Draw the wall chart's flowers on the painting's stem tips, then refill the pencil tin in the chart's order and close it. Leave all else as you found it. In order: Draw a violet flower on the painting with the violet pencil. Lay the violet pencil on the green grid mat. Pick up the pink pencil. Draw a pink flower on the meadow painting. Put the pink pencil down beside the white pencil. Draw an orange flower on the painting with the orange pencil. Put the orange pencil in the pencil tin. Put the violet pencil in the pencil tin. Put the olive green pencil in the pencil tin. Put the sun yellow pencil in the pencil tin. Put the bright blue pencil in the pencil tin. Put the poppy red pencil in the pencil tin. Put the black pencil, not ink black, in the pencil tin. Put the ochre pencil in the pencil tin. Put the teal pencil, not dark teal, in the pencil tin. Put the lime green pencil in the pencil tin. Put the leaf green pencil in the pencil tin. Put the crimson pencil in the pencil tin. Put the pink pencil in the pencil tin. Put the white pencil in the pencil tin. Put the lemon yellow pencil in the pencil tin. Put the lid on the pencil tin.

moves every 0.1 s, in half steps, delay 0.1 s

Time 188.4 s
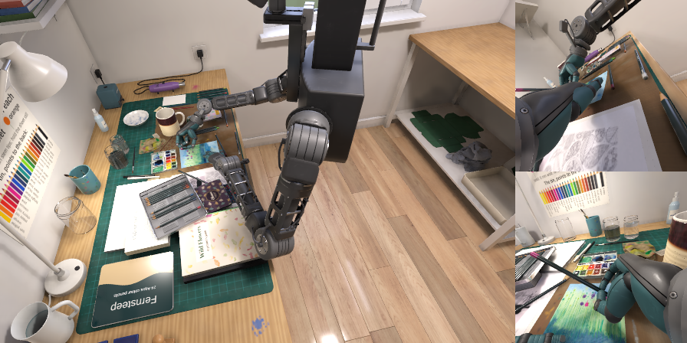C548 R408722485509571430401500488000t518537605i519553608m507545563r490543556e516685544 L446732465485596522555527421021t555396575i524366608m505354609r485365607e505697353

R503502504
R498502502
hold
R499502496
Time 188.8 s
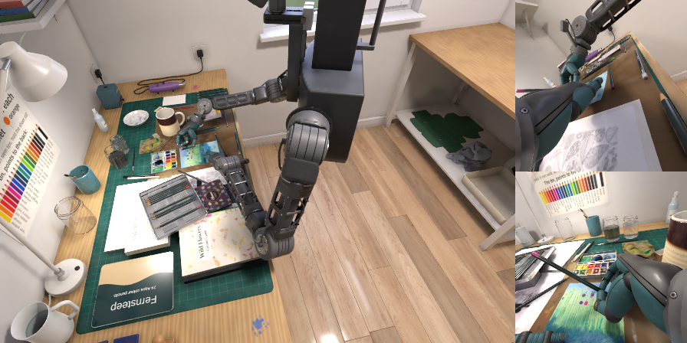C548 R408722486508571430401500488000t518537605i519553608m507545563r490543556e516685544 L446732465485596522555527421021t555396575i524366608m505354609r485365607e505697353

R503502493
R505500493
R508500497
R507502503
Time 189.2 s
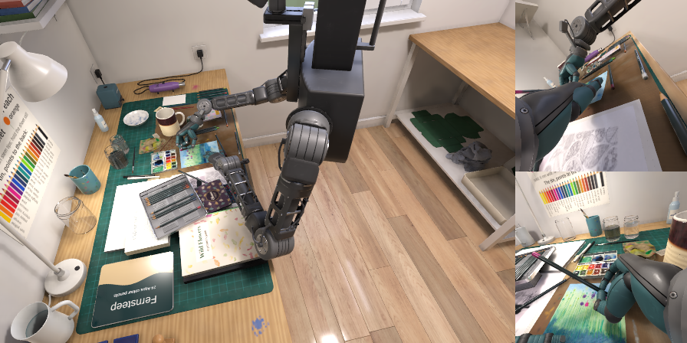C548 R408722485509571430401500488000t518537605i519553608m507545563r490543556e516685544 L446732465485596522555527421021t555396575i524366608m505354609r485365607e505697353

R503502506
R499502504
R496502499
R497502494
